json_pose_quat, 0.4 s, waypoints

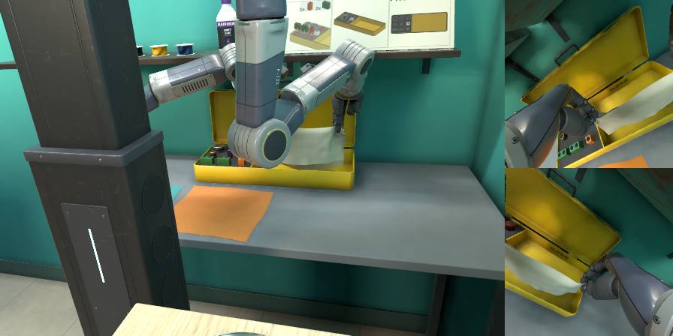R 436 -324 180, 10 7 -99, 99 2 10, 0, tips 16 38 126, 24 51 126, 9 50 127, -10 43 56, -22 42 51. L 433 -117 180, 11 -6 -99, -99 -1 -11, 0, tips 16 -41 122, 25 -47 125, 6 -43 123, -10 -43 56, -22 -42 51. Base. Camera -551 -370 480, 88 27 -39, 26 -96 -6
{"right": {"position": [0.436, -0.324, 0.180], "rotation": [0.010, 0.698, 0.714, 0.060], "gripper": 0.000, "thumb": [0.016, 0.038, 0.126], "index": [0.024, 0.051, 0.126], "middle": [0.009, 0.050, 0.127], "ring": [-0.010, 0.043, 0.056], "little": [-0.022, 0.042, 0.051]}, "left": {"position": [0.433, -0.117, 0.180], "rotation": [0.017, -0.708, 0.704, -0.060], "gripper": 0.000, "thumb": [0.016, -0.041, 0.122], "index": [0.025, -0.047, 0.125], "middle": [0.006, -0.043, 0.123], "ring": [-0.010, -0.043, 0.056], "little": [-0.022, -0.042, 0.051]}, "base": [0.000, 0.000, 0.000]}

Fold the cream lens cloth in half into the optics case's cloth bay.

{"right": {"position": [0.435, -0.324, 0.180], "thumb": [0.016, 0.058, 0.119], "index": [0.022, 0.045, 0.123], "middle": [0.005, 0.039, 0.122]}, "left": {"rotation": [0.010, -0.708, 0.703, -0.058], "thumb": [0.019, -0.069, 0.107], "index": [0.017, -0.030, 0.116], "middle": [0.004, -0.031, 0.115], "little": [-0.021, -0.041, 0.052]}}
